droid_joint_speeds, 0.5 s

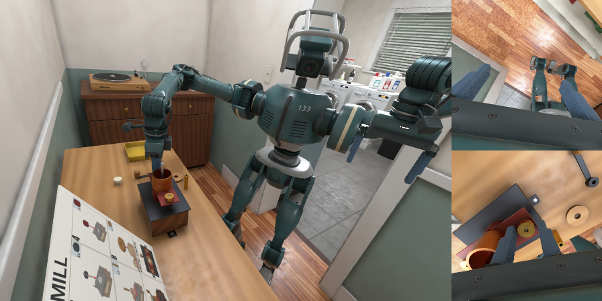R joints 109 35 -114 75 -72 83 82, 555 -239 137, 0 -1 -100, -72 -69 1, 34. L joints -11 127 34 108 131 -95 35, 357 312 316, 0 0 -100, 0 -100 0, 110. Torso joints 373. Base. Camera 912 220 529, -76 -45 -47, -56 82 13

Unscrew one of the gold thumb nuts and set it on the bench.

[0.09, -0.03, -0.16, -0.01, 0.12, -0.08, 1.68, 0.88, 0.00, 0.00, 0.00, 0.00, 0.00, 0.00, 0.00, 0.00, -0.001, 0.000, 0.000, 0.000]
